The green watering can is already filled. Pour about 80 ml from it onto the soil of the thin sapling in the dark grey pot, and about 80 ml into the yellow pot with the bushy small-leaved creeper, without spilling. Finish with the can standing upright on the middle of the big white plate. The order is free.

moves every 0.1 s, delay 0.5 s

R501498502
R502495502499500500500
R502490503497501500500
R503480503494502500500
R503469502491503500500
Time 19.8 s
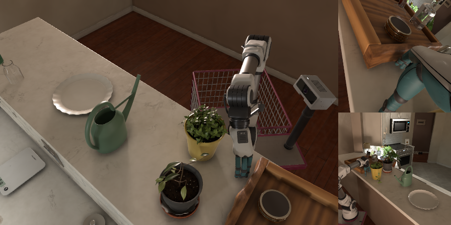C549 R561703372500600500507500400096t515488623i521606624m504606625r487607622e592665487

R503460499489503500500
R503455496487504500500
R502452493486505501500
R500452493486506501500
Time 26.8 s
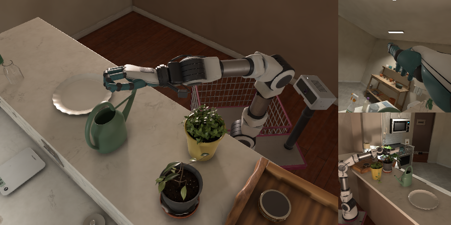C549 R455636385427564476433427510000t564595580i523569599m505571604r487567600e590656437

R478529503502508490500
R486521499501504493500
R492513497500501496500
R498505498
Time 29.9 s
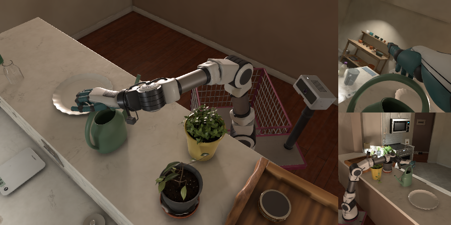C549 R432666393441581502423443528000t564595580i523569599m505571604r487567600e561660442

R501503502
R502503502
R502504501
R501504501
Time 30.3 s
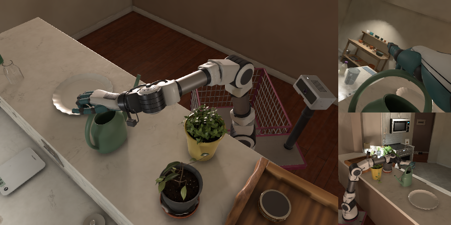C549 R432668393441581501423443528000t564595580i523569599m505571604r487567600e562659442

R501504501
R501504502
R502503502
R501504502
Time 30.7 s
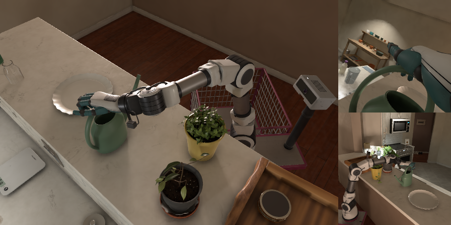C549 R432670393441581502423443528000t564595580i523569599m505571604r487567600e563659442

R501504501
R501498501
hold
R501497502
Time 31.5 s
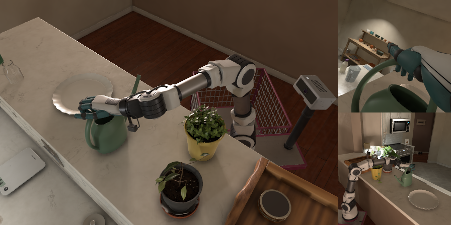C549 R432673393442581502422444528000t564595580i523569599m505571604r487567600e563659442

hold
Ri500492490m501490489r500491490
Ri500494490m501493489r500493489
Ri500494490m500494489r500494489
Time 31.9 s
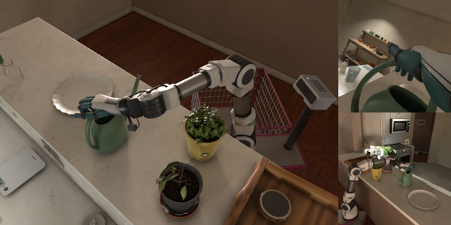C549 R432673393441581502423443528000t564595580i523569599m505571604r487567600e563659442

Ri501494490m500493488r500494489
Ri500494489m500493488r500494488
Ri500494489m500494488r500495488
Ri500500501m500500501r500500501
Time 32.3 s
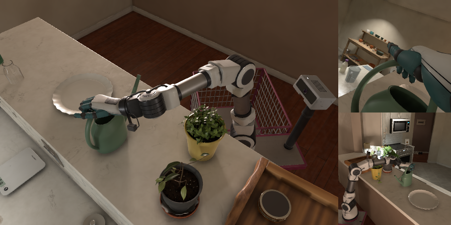C549 R432673393441581501423443528000t564595580i522558586m505558590r488554586e563659442

Rt499501500i500501500m500500501r500500501
Rt498502500i500500499m500500499r500501500
Rt496502499i500500499m500500499r500500499
Rt496502499i500500498m500500498r500500499
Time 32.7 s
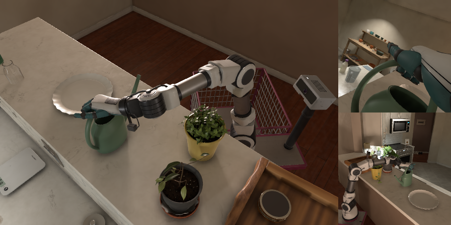C549 R432673393441581501423443528000t564595580i522550572m505549574r488547570e563659442

Ri500500498m500500498r500500499
Rt496502499m500500498
Rt495502499i500500498m500500498r500500498
Ri500500499r500500499
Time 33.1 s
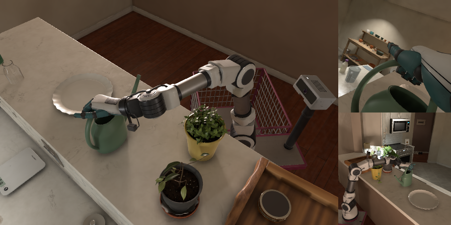C549 R432673393441581501423443528000t562597580i523550572m505549574r488547570e563659442

Ri500500499r500500499
Rt498500500i500500499m500500499r500500499
hold
Rt499500500m500500499r500500499
Ri500500499m500500499
Rm500500499r500500499
Rm500500499
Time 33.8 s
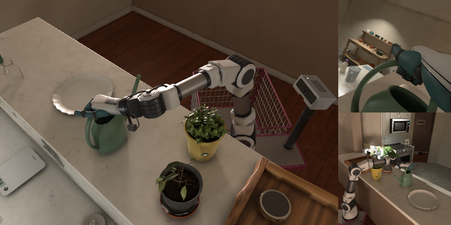C549 R432673393441581502423443528000t554600578i522550569m505550569r488547567e563659442

Ri500500499m500500499r500500499
Rm500500499
Rm500500499r500500499
Ri500500499m500500499
Rm500500499r500500499
Rm500500499
Rm500500499r500500499
Ri500500499m500500499
Rm500500499r500500499
Rm500500499
Rm500500499r500500499
Rm500500499
Rm500500499r500500499
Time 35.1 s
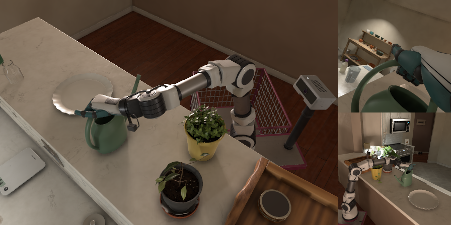C549 R432673393441581502423443528000t554600578i522549569m505550567r488547565e563659442

Rm500500499
Rm500500499r500500499
Rm500500499
R502496502r500500499
R502493502m500500499
R501490502r500500499
R501488501m500500501r500500501
R502487501m500501500
R503484501500500499500
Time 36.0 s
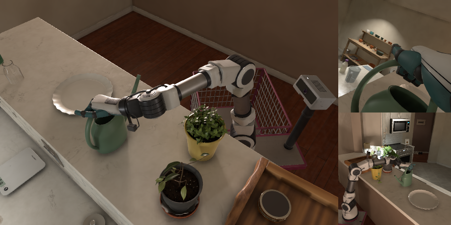C549 R432673393441581502423443528000t554600578i522549568m505550565r488547562e563659442

R503485502i500500499
R502487502
R502491502
Ri500500498m500500497r500501497
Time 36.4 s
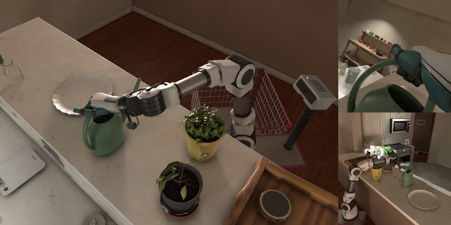C549 R432669393441581501423443528000t554600578i522549568m505550565r488547564e563659442

hold
Rt502500500i500500498
Rt503499501i500500498m500500497r500500498
hold
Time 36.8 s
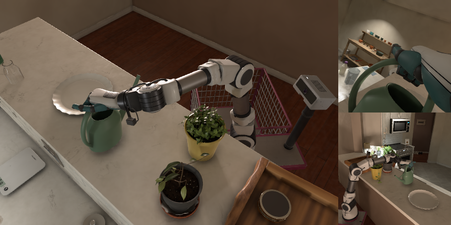C549 R432665393442581501422444528000t554600578i522549568m505550565r488547564e562660442

Rt503499501i500500498r500500498
Rt505498501i501500498m500501497
Rt506497501r500500498
Ri500500498m500501497
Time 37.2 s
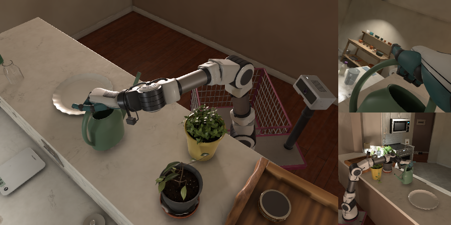C549 R432665393441581501422443528000t556599578i522549566m505549562r488547561e562660442

Rt504498500i500500498
R501497502501500499500i500500498m500501497r499501498
Ri500500498
R502497501i500500498m500501497
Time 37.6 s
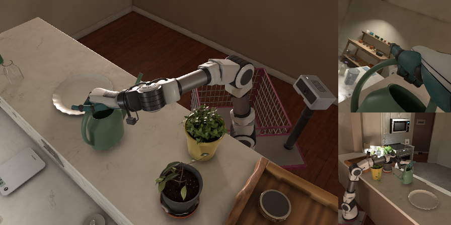C549 R432665393441581501422443528000t561597579i523548564m505548561r488546560e562659442

Ri500500498
R505496501i500500498m500501497r500501498
R509494501501501500500i500500498
R516490501501501502500i500500498m500501497
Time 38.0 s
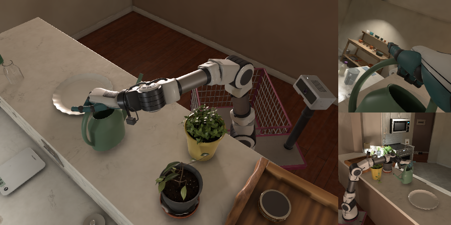C549 R432665393442581502422444528000t564596579i523548563m505547560r487546559e561660442

R523486501502500503500r500501498
R531480501502498503500i500500498m500501497
R538475501503496504500
R543469500502494505500i500500498r500501498
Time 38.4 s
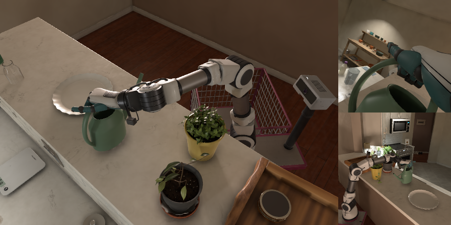C549 R434664393441581503423443528000t565595579i522547562m505547559r487546558e563659441

R543466499501491504500m500501497
R543463499501489504500i500500498
R542462498500487503500r500501498
R541460497499485503500i501501498
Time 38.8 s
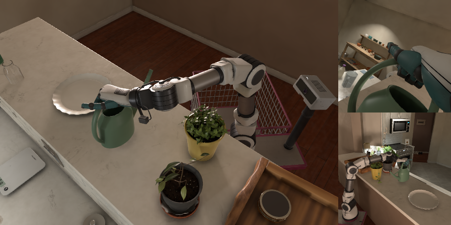C549 R445658392436577503426438524000t565595579i522547561m505546558r488545558e577657439

R540459496498484502500m500501497
R539460495498483501500i500501498r500501498
R540460494498482500500
R540462493498482499500
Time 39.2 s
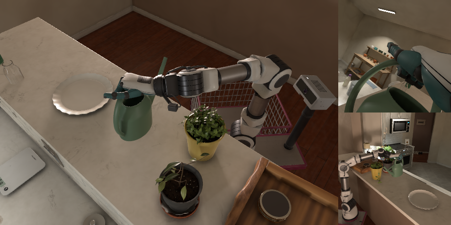C549 R464642390431572492428432511000t565595579i522546561m505546557r488545556e598657437

R541463492497482498500i500501498r500501498
R541465491497481497500
R541466490498481497500m500501497
R541469489498481497500
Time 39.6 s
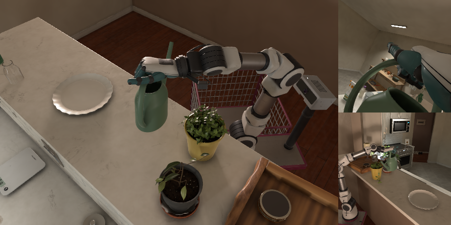C549 R479627387433570473429430496000t565595579i522546560m505546556r488544555e607657442

R542471488498481496500i501501498
R543474488498481496500r499501498
R543478488498482496500
R544481487498482495500
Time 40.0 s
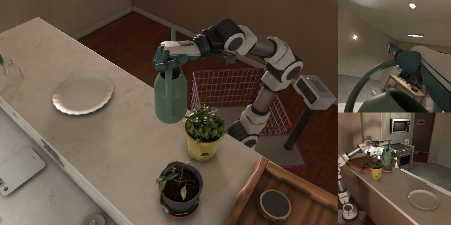C549 R496613381444570454430431480000t565595579i522546560m505546556r488544555e607658450

R544484486499481495500i500501498r500501498
R544488485499481495500
R545492485499482495500
R548497485498482495500e503501505
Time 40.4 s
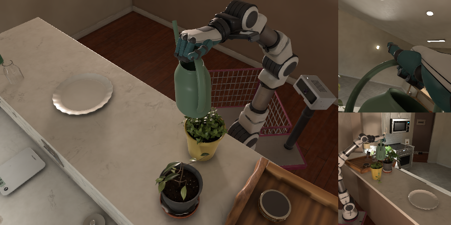C549 R512605376459570441434433466000t565595579i523546560m505545555r488544554e604657454

R547502485499482495500
R547507485499482494500
R547512485499483494500
R547518487499484495500r500501498
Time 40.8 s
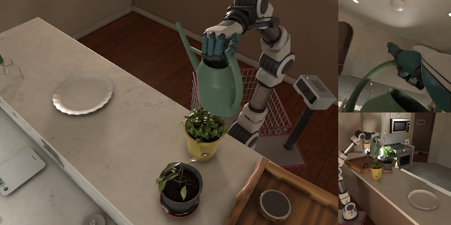C549 R533600367483570430442436450000t565595579i523546560m505545555r488544554e602657456

R546523487499485495500
R542526489499487495500
R541530490500488495500e511507522
R539532493500490496500e511508522
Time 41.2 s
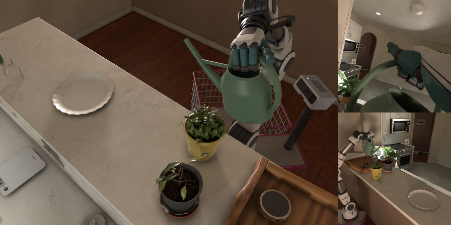C549 R551603361503568427450437440000t565595579i523546560m505545555r488544554e605658461

R535532494500491496500i500501497e509508521
R529530496500493497500
R523525498501495497500
R518518500501497498500
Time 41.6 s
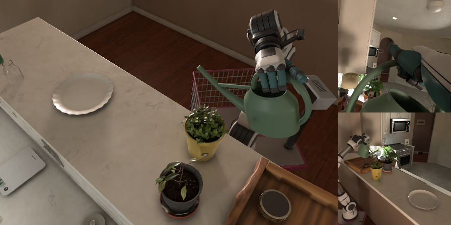C549 R569615355521565427459439433000t565595579i523545560m505545555r488544554e610661471

R512512501501498499500
R506506501
R503501501
R501498502
